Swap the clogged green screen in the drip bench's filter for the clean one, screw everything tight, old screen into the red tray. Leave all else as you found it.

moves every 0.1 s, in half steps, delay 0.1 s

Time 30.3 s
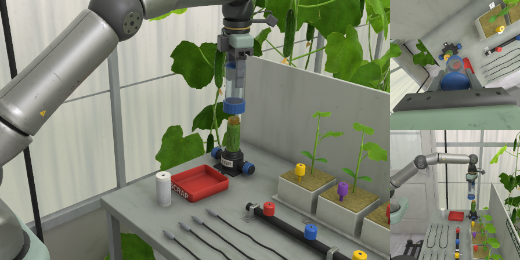C524 R525592534500600500528500404052e464536469

R487502396500494500500
R487510396499494501500
R487528404499494501500
R488550414500494500500
R492572434500496500500
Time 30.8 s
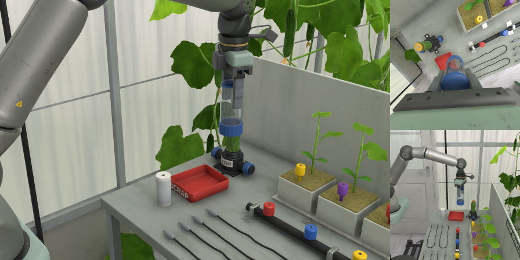C524 R521596506500600500534500406052e455518449

R495590456
R498602479499498501500
R500604492
R499600499
R499594501
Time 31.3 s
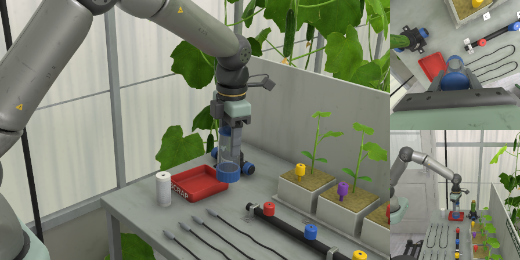C524 R520622498500600500535500406052e458520446

R500576500
R500554500
R500532500
R501520501
R500510500
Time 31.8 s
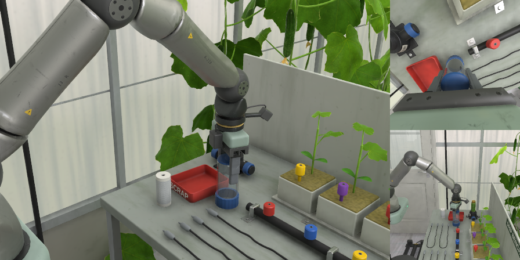C524 R520639498500600500535500406052e465526450

R500504500500500500520
hold
hold
hold
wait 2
R500482500500516500500
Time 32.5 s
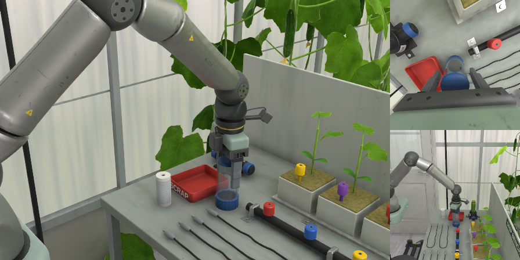C524 R520640498500600500535500406072e465527450

R500462500499536499500
R500438500499560499500
R500420500500580500500
R499410504500594500500
R500410511500602500496
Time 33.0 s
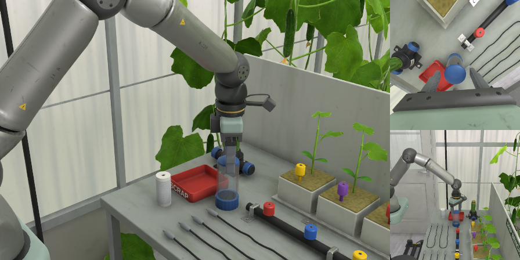C524 R520627498500600500493500400072e458521450

R503426528500606500500
R505446541500610500495
R508468558500610500500e490514551
R510482568500610500494
R510494576500610500500
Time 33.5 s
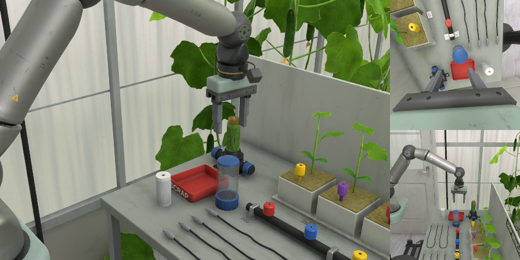C524 R521609507500600500412500453063e451519458

R510500579500610500494
R510502582500610500500
R510500582500610500495
R512500580500610500500
R511504578501610499496
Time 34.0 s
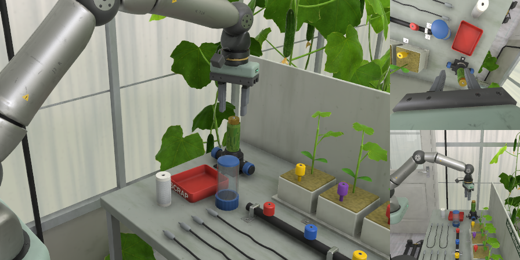C524 R524608528500600499415500553046e453531475

R508520563501610499500
R505534547500606500500
R505544527500592500500
R503548511501574499500
R501540501501556499500
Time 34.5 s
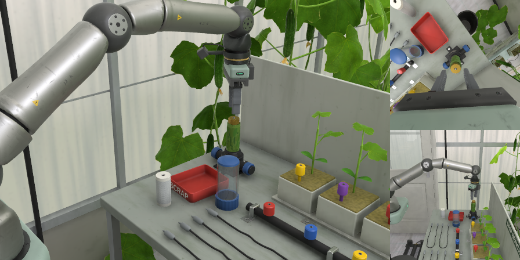C524 R526615544500600499497501600042e456547488

R500530500501538501500
R500516500501520501500
R500506500501508499460
R500500500500502500460
R500500500500498500470
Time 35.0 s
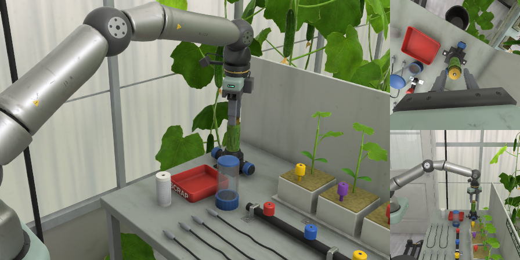C524 R526621544500600500529500596030e455549489

hold
hold
R501500501500500500500
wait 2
R500500503500472500500
R500500503500440500500
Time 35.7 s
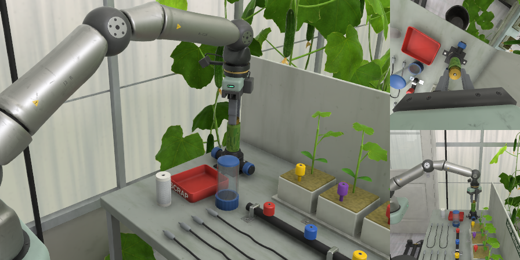C524 R526622544500600500529500596028e455549489

R500500503500416500500
R501500501500398500500e505498491
R500500500500390500500
R499500501500390500500
R499500501500390500500
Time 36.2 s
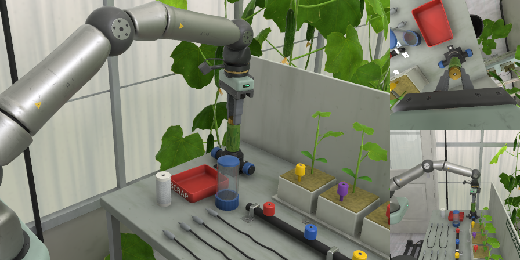C524 R526621544500600500452500588027e457548487

R500500500500390500500
R500500500500390500500
R500500500500390500500
R500500500500392500500
R500500500500392500500
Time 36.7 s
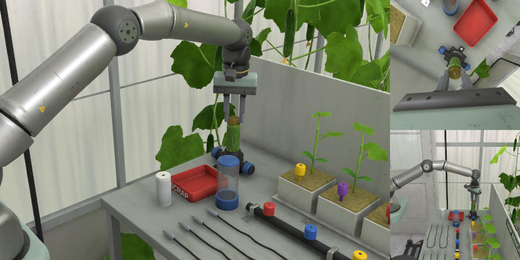C524 R526621544500600499400500502027e460547483

R500500500500390500500
R501500501500390500500
R503500500500392500500
R503500500500392500500
R503500500500390500500
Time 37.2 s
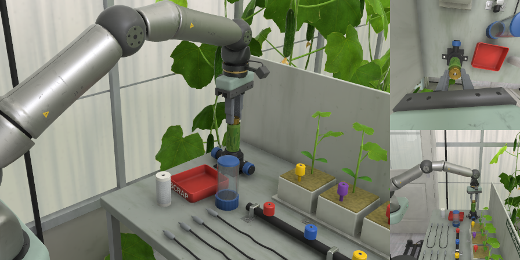C524 R525621544501600500447500415027e464546479

R501500501500394500500e510504493
R503500503500410500500
R503500503500430500511
R503500503500460500500
hold
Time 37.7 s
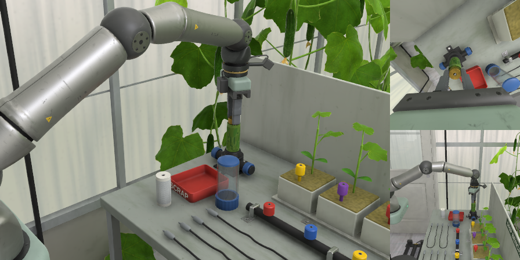C524 R526621544501600501536500407038e467547476

hold
hold
R500500500
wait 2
R500500500500528500500
R500500500500558500500
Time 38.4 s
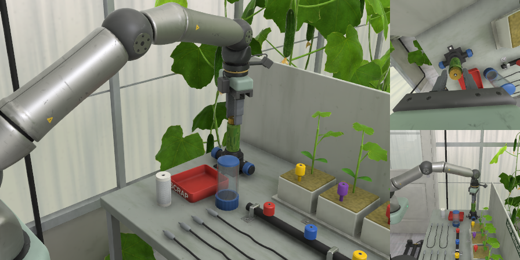C524 R526621544500600500537500407038e467547476

R500500500500582500500
R500500500500600500500
R500500500500608500500
R499500499500610500500
R499500499500610500500
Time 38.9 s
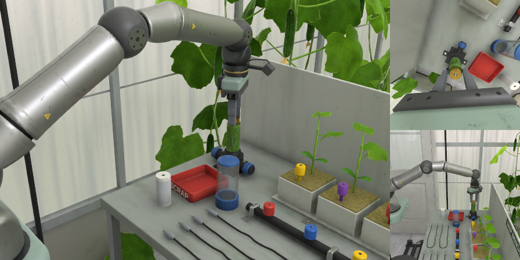C524 R526621544500600500460500408038e464547479

R500498500500610500500
R500500500500610500500
R500500500500608500500
R500500500500608500500
R500500500500610500500
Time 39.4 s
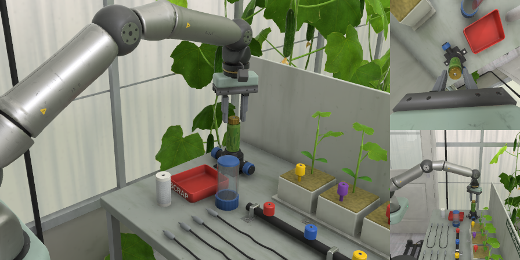C524 R526621544500600500401500488038e461547483

R500500500500610500500
R500500500500610500500e485504519
R500500500501610501500
R500500500500610500500
R501502499500608500500
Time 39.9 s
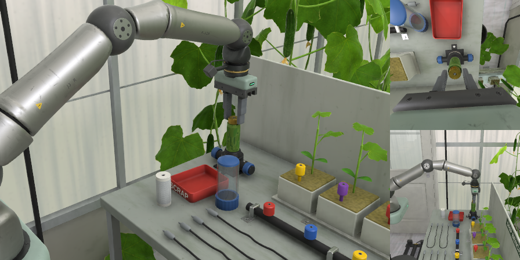C524 R526621544500600500440500580038e457547487

R499502501500608500500
R499500499500610500500
R500498500500610500500
R500500500500610500500
R501500499500610500500
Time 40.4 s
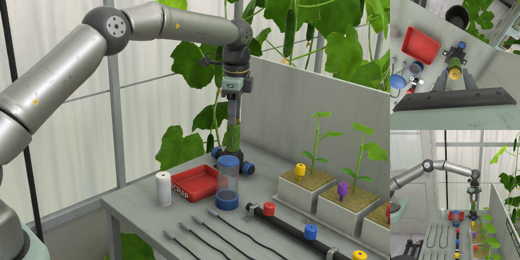C524 R526621544500600500548500588038e454549491

R500500500500608500500
R500500500500608500500
R500500500500610500500e485510516
R500500500500608500500
R500502500500590500500
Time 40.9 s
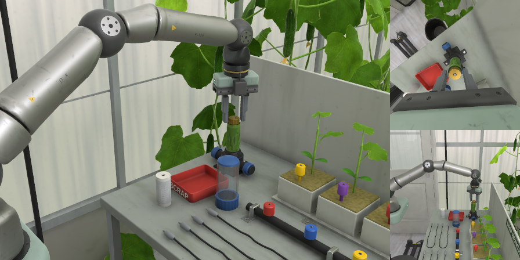C524 R526621544500600500599500513038e451551494

R500502500500570500500
R500500500500540500500
hold
hold
R500500500500498500462
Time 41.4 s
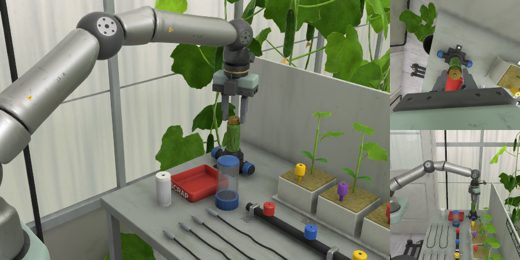C524 R526621544500600500592500461038e450552495

hold
hold
hold
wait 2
R500500500500474500500
R500500500500442500500
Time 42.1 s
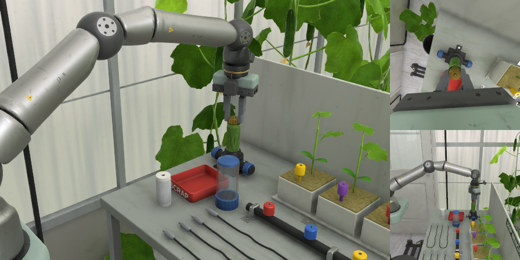C524 R526621544500600500592500461027e450552495

R500500500500416500500
R500500500500400500500
R500500500500394500500
R500500500500392500500
R500500500500390500500
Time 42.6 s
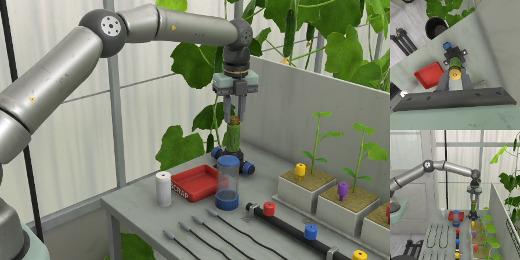C524 R526621544500600500592500538027e452550493

R500500500500390500500e507494490
R500500500501392501500
R500500500500392500500
R500500500500390500500
R500500500500390500500
